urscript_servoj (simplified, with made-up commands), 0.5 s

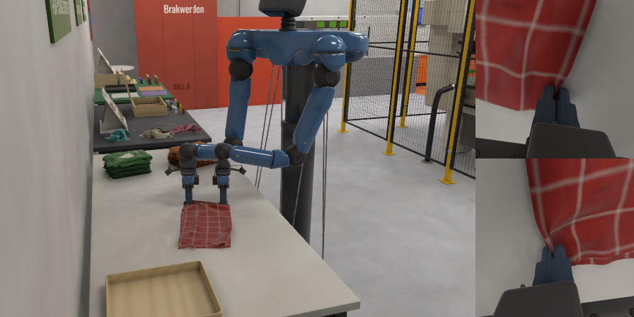R joints 3 4 101 3 -102 -130, 472 -225 16, 6 4 -100, 79 61 7, 2. L joints -48 14 89 -4 -102 -5, 384 -103 14, 6 4 -100, -79 -61 -8, 6. Torso joints 684. Base. Camera 1836 961 800, -79 -53 -31, -56 83 0
right: servoj([0.0509, 0.0751, 1.7644, 0.0469, -1.7842, -2.2648])
right: rq_move(250)
left: servoj([-0.8462, 0.2362, 1.5499, -0.0774, -1.7759, -0.0857])
left: rq_move(238)
set_torso([0.684])
set_base([0.000, 0.000, 0.0000])

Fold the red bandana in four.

right: servoj([0.0780, 0.0529, 1.8124, 0.0559, -1.8101, -2.2889])
right: rq_move(196)
left: servoj([-0.8451, 0.2363, 1.5408, -0.0777, -1.7697, -0.0864])
left: rq_move(234)
set_base([0.000, 0.000, 0.0004])
